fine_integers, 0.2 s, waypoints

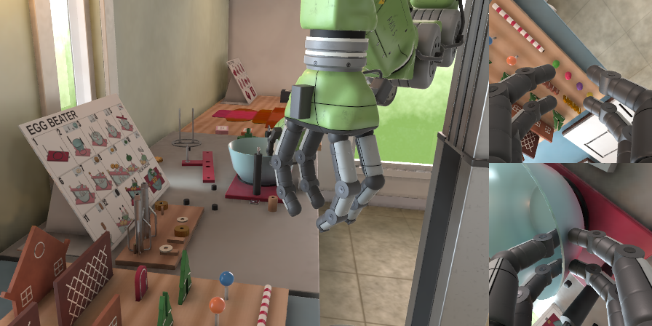R 378 -23 921, 28 -51 -81, -40 70 -59, 1, tips 18 -11 147, 18 5 145, -18 5 145, -18 -12 147. L 288 668 1085, 0 0 -100, -70 72 0, 30, tips 19 23 146, 18 -23 146, -18 -22 146, -18 22 146. Base. Camera 313 1099 1269, 13 -94 -31, -99 -15 3
37846,-2319,92083,-7334,27585,-8947,79,1817,-1132,14684,1842,546,14530,-1842,474,14503,-1842,-1157,14725,28827,66789,108481,11783,-29105,13,2969,1882,2299,14626,1842,-2270,14603,-1842,-2218,14634,-1842,2219,14635,0,0,0

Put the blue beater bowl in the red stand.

37800,-2271,92045,-7352,27576,-9020,304,1817,-1214,14579,1842,790,14528,-1842,716,14500,-1842,-1240,14620,28849,66802,108479,11781,-29102,15,2952,1882,2283,14623,1842,-2262,14608,-1842,-2176,14640,-1842,2176,14641,16,2,2
